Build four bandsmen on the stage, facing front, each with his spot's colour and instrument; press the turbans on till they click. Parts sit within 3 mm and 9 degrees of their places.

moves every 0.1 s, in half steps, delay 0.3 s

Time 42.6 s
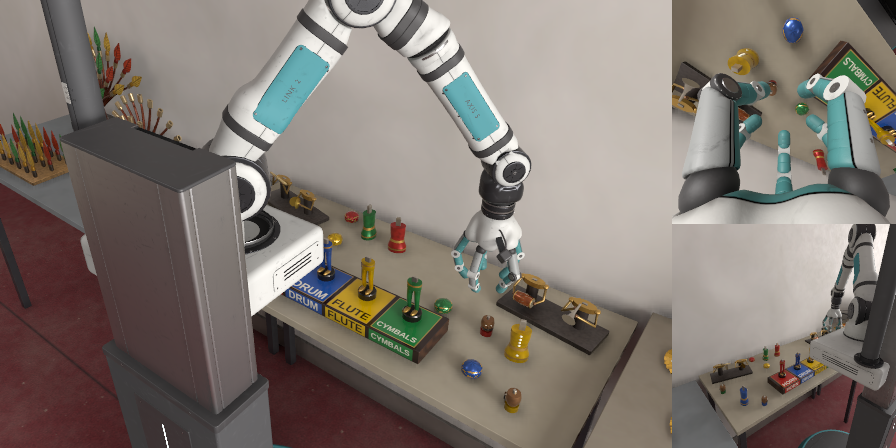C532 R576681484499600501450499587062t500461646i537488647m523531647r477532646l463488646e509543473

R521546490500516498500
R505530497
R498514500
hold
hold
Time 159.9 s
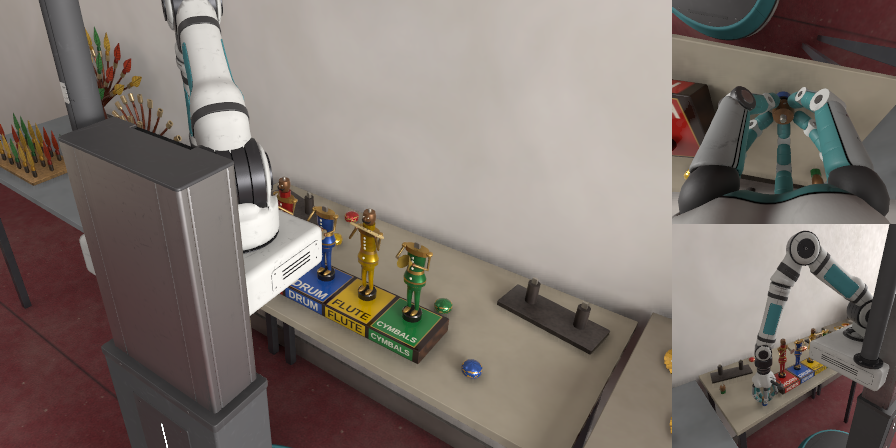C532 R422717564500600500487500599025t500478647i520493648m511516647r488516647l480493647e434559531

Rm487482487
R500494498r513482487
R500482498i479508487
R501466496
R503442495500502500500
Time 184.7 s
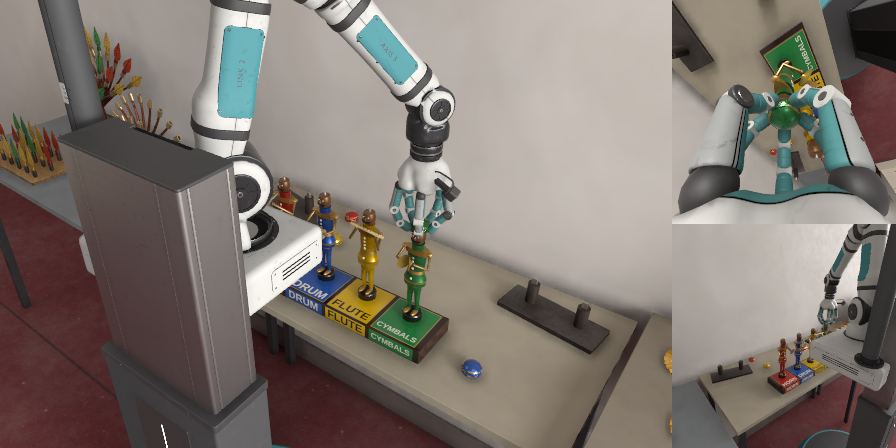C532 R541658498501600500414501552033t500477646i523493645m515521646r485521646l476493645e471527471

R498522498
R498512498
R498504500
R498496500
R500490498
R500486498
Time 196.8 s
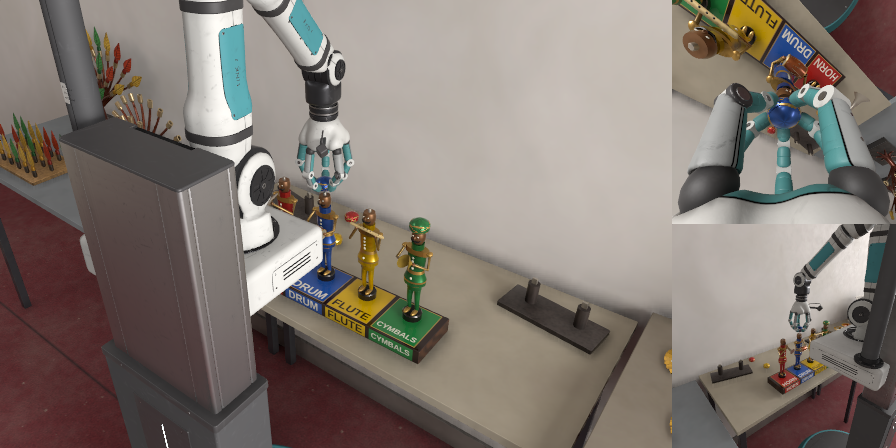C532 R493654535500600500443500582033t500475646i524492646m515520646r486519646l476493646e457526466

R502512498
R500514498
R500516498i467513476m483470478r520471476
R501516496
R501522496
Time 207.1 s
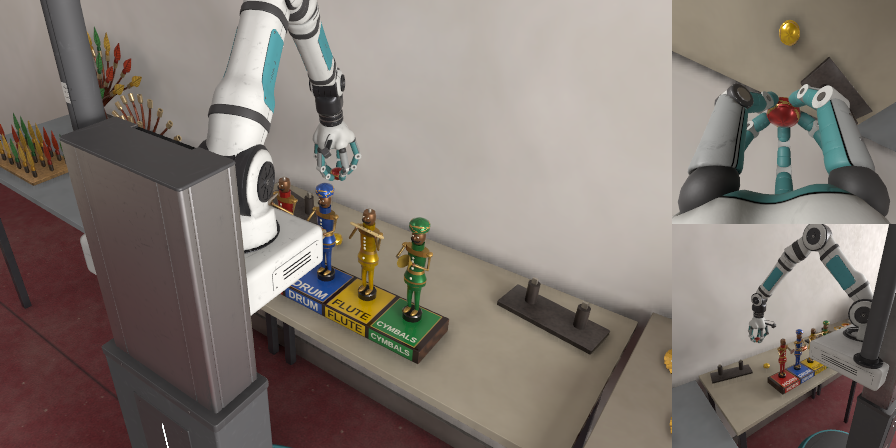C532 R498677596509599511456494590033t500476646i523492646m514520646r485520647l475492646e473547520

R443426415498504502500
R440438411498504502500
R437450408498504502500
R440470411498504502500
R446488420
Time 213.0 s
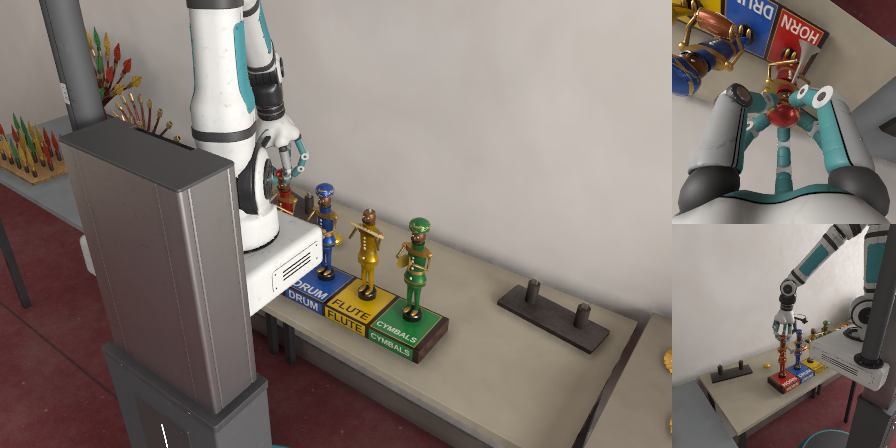C532 R468657553510599510462495592033t500476645i522492646m514521646r485520647l475493645e457526472

hold
hold
R502506498
R503514497
R501514496
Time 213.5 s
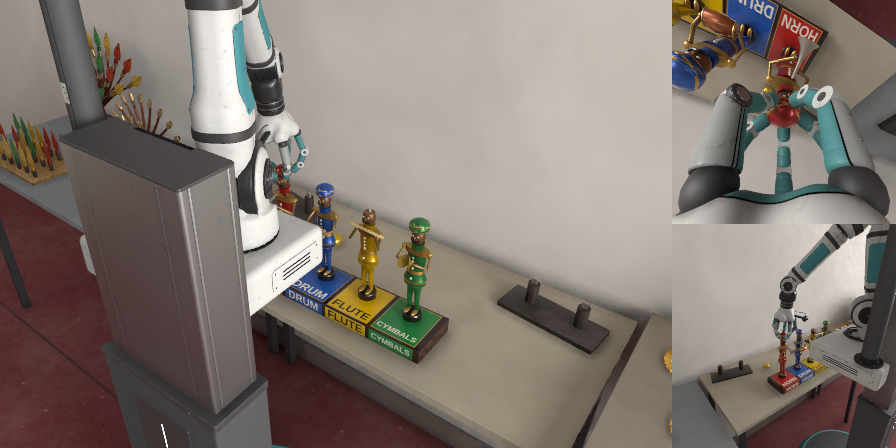C532 R468655553509599510462495592033t500476645i522492646m514520646r485520647l475493645e457526470

R500508498
hold
hold
hold
Rt500516492i477508487m487482488r515480487l521506489
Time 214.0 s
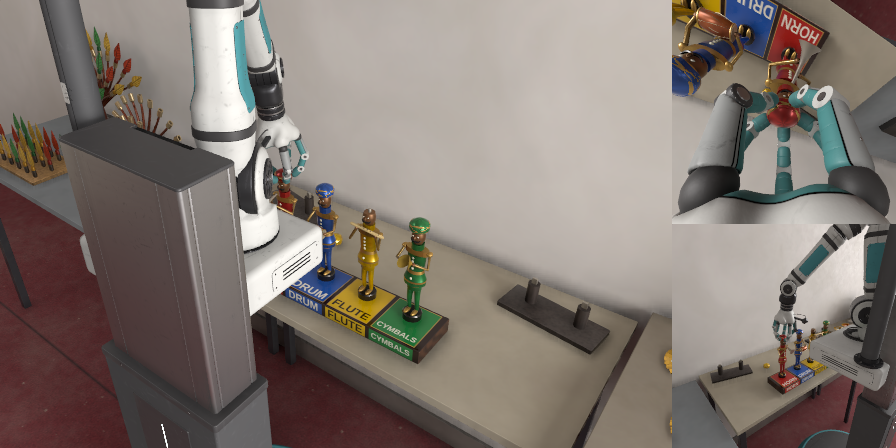C532 R468658553510599510462495592033t500476645i522492646m514520646r485520647l475493645e457526472

Rt500503499i496501499m498497499r503496499l504501499
Rt500499500i501500500m501500500r500500501l499500500
Rr500500499
Rt500500499i500500499m500500499r500500499l500500499
Rt500500499i500500499r500500499
Rt500497500i503499500m502503500r498502500l497499500
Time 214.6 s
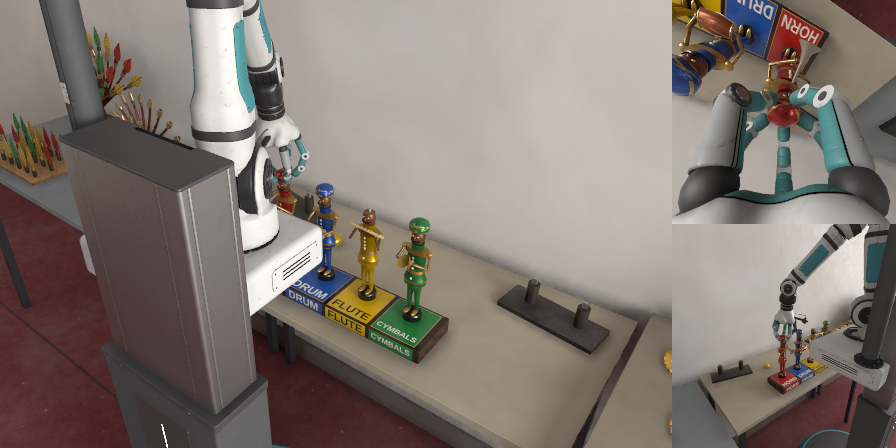C532 R468657553509599510462494592038t500474646i525492647m515522646r484522648l473492646e457526472

Rt500491500i509497500m505507500r495507499l492497500
Rt500487500i513496500m508509500r493510499l488495500
Rt500491501i510497501m506507501r495508500l492496501
Ri505499501r497504500l497498501
hold
R502494498
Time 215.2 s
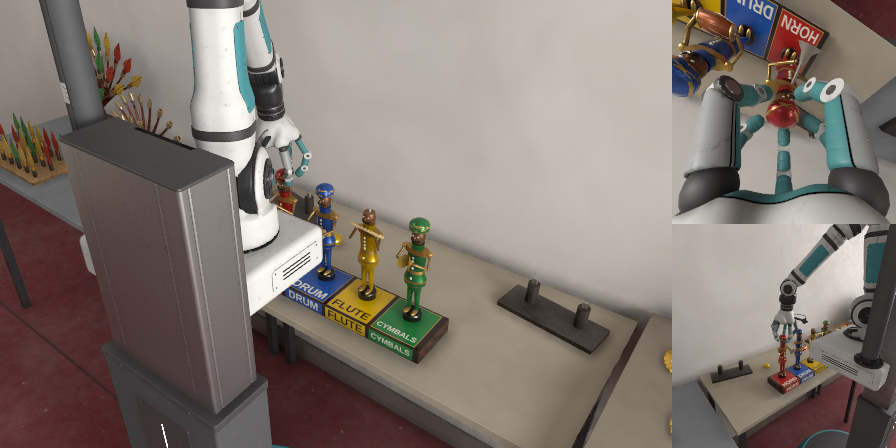C532 R468658553509599510462495592057t500463646i534489646m521529646r478529646l464489646e457526472

R502480498
R503460503
R512436511
R529430527500500502500
R554450553497502503500
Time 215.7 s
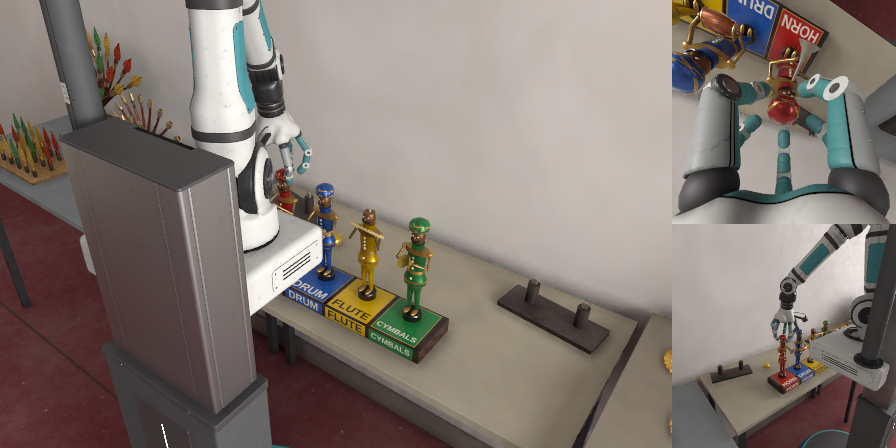C532 R468655553509599510462495592062t500461647i537488647m523532647r477532647l463488647e457526470

R571484574495504503500
R576526581495504503500
R571562574497504503500
R559590558499504504500
R546608543499504504500
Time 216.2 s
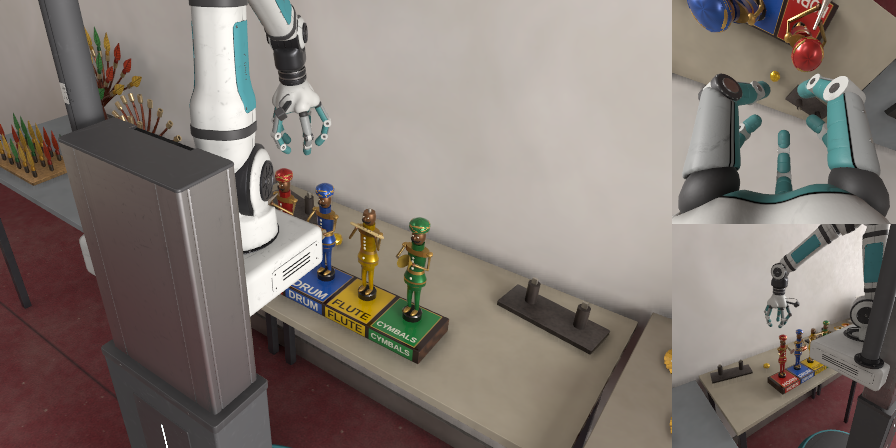C532 R480644566507599507463496593062t500461647i537488647m523532647r477532647l463488647e458526474

R533616534497504503500
R525622526498504502500
R518624519500504502500
R514624511499504504500
R510624509497504503500
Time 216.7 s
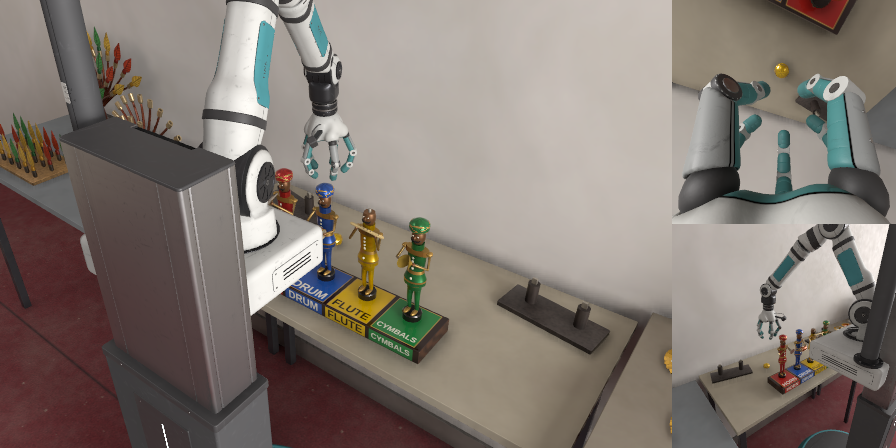C532 R494671581503600503467498594062t500461647i537488647m523532647r477532647l463488647e469536506

R507618506
R502600500500502502500
R500576498
R500550498
R501530496
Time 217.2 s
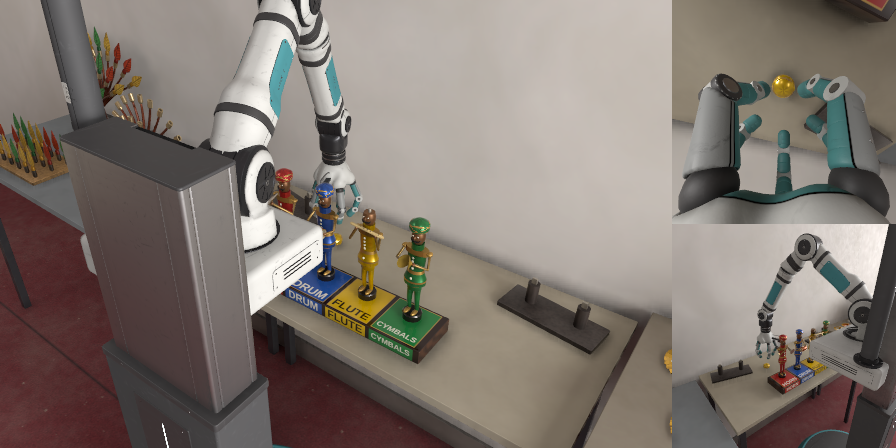C532 R497705584500600500470500595062t500461647i537488647m523532647r477532647l463488647e478556528

hold
hold
R498498498
hold
hold
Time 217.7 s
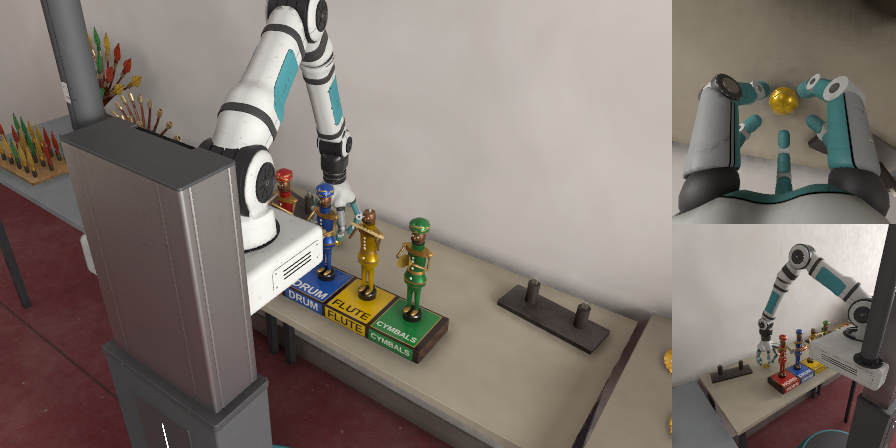C532 R497716584500600500471500596062t500461647i537488647m523532647r477532647l463488647e481565535

R501504496t500501500i498500500m499498500r501499500l501501500
R501512496t500505500i495502500m497496500r503497500l504502500
R501518496t500505500i494502500m497495500r503496500l505502500
R501520496t500505500i494502500m497495500r503496500l505501500
R501518496t500505500i494502500m497495500r503496500l505501500
R500512498t500505500i494502500m496495500r503496500l505501500
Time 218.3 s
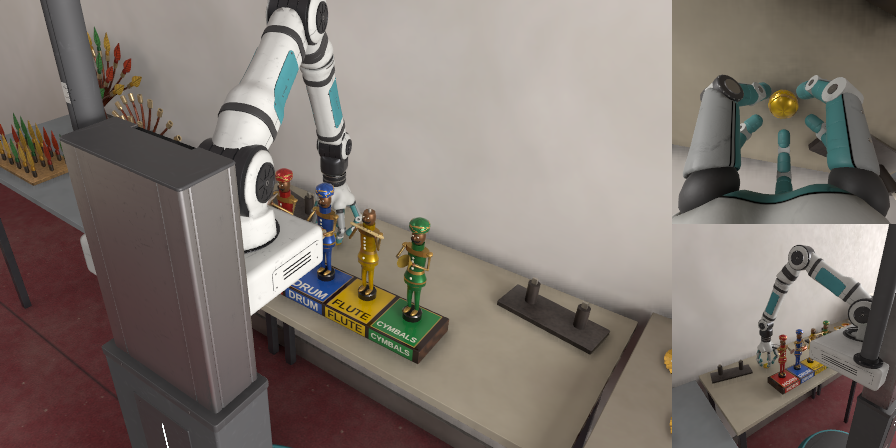C532 R497718584500600500471500596057t500464647i534489647m521529647r478530647l465489647e481566536

R500508498t500505500i494502500m496495500r503496500l505502500
Rt500505500i494502500m496495500r503496500l505502500
R500500498t500505500i494502500m496495500r503496500l505502500
Rt500505500i494502499m499499499r503496500l501500500
Rt500505498i492502496m495493496r504495497l507502497
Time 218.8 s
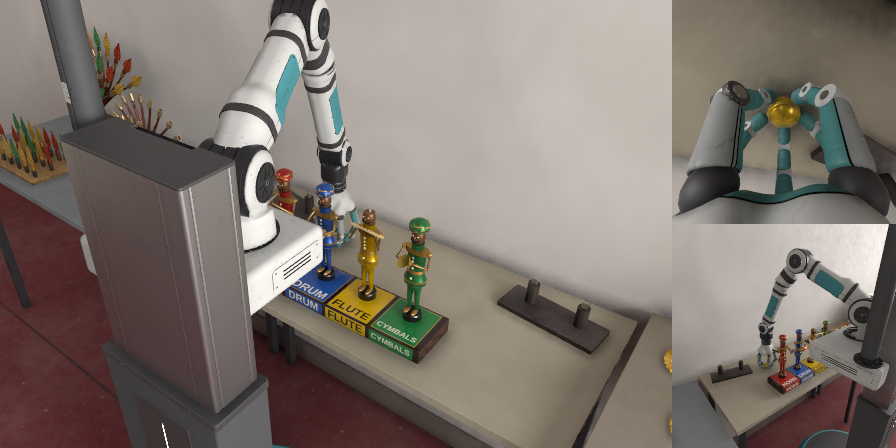C532 R497722584500600500471500596041t500472647i526492647m516522647r483524647l472491647e482570537

Rt500514492i479506488m487481488r512483489l521507489
Rt500523486i468510478m480472479r519473480l533510479
Rt500525484i465511474m478470475r521471476l536511475
Ri466511475r521472477l535511476
R500496498t500524485
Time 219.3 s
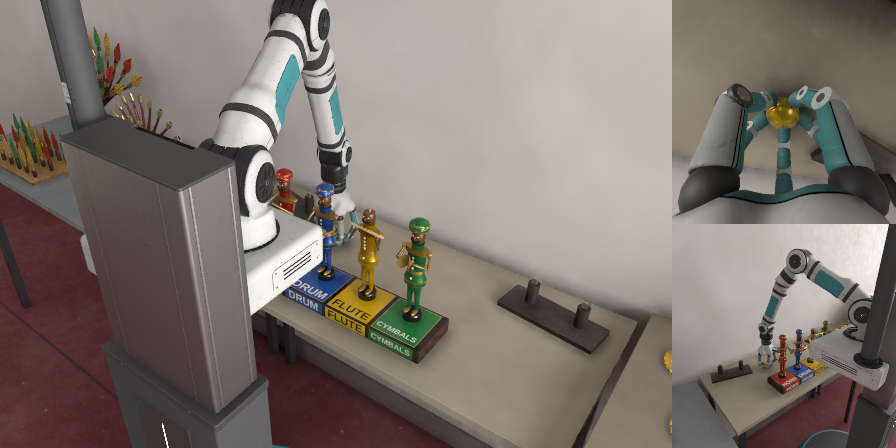C532 R497722584500600500471500596034t500475646i522493647m514519646r484521646l474492647e482570538

R500482498t500524486i467511476
R501464496l535510476
R501436494500502500500
R502412490
R504392484500502500500
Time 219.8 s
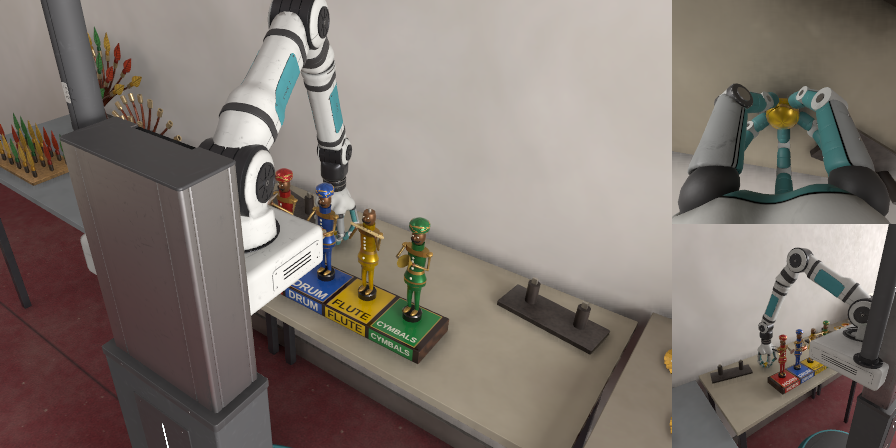C532 R497720584500600500471500596033t500476646i521493646m514519646r484521646l475492646e481569537

R505382477500504500500
R509378469
R513382460498504500500
R516386448
R516392438500504502500m478472476
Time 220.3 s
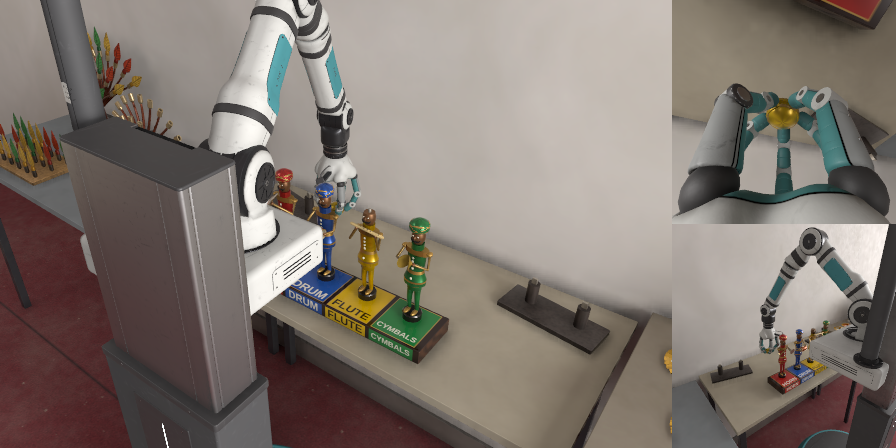C532 R498693580500600501473499596033t500476646i521493646m514519646r484521646l475492646e478551524

R521400427500504502500
R525408417498504500500
R527420408498504500500
R527432399
R531446390498502500500
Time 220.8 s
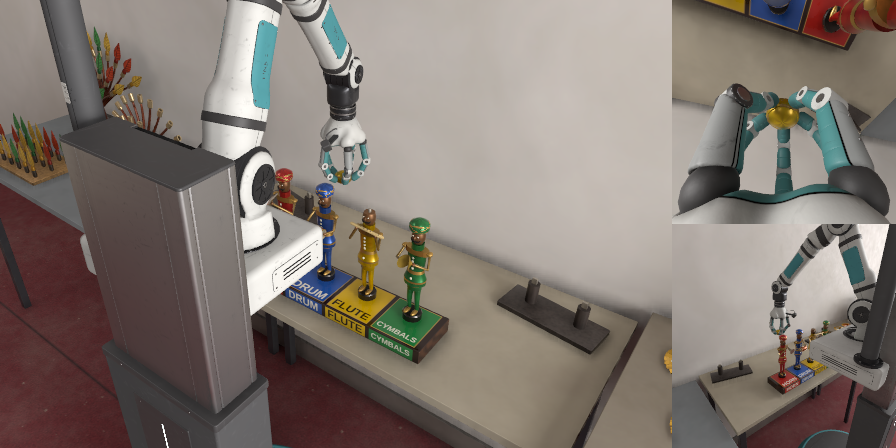C532 R503663564500600501477499597033t500476646i521493646m514519646r484521646l475492646e471533498

R534460385498504500500
R532474384
R532488388498504500500
R527508408
R521524433
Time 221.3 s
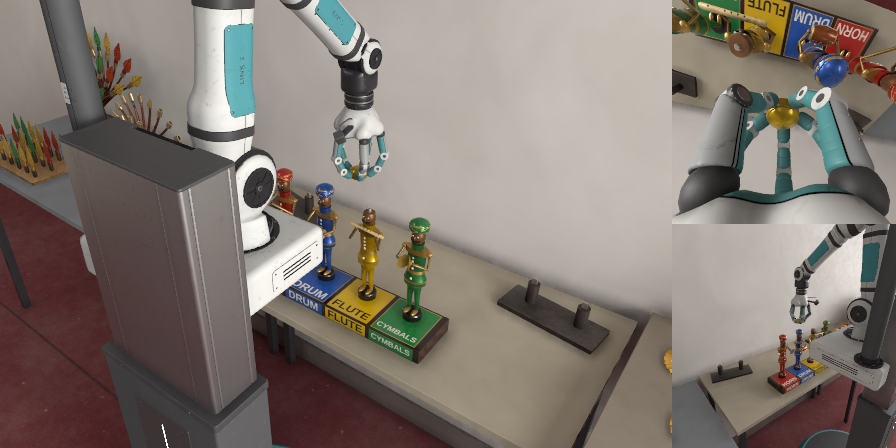C532 R511648535500600501480499598033t500476646i521493646m514519646r484521646l475492646e461526472

R512530464
R505526487
R500516498
hold
R500500498
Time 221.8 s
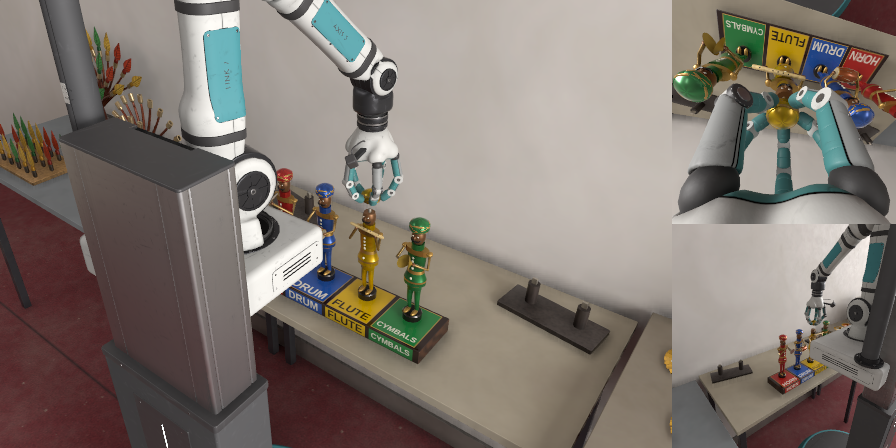C532 R516652517500600500481500598033t500476646i521493646m514519646r484521646l475492646e455526465

Rm477472476r522472477l536509476
hold
R498500498
R497502497502500502500
R498506498
R500510498
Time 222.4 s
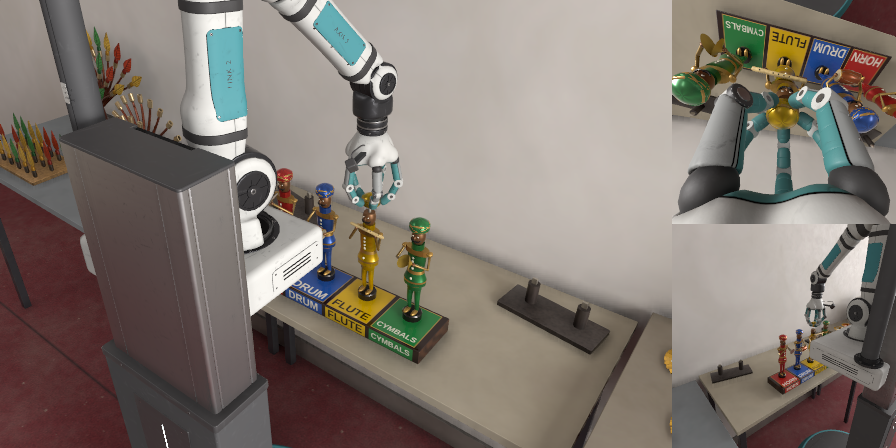C532 R516653517500600500481500598033t500476646i521493646m514519646r484521646l475492646e457526466

R500514498
R500514498
R500514498
R500516498
R500516498
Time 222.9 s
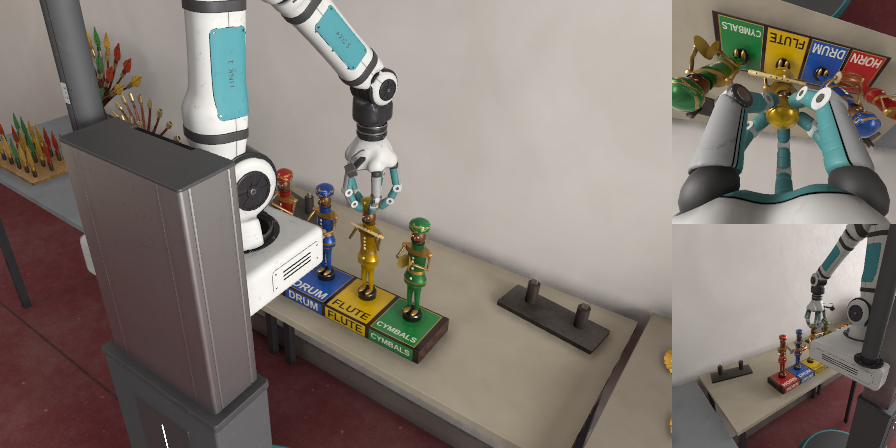C532 R516656516499600500481500598033t500476646i521493646m514519646r484521646l475492646e458526467

R500522498
R500526498m479471476r521472478l534511477
R499528496
R499528496
hold
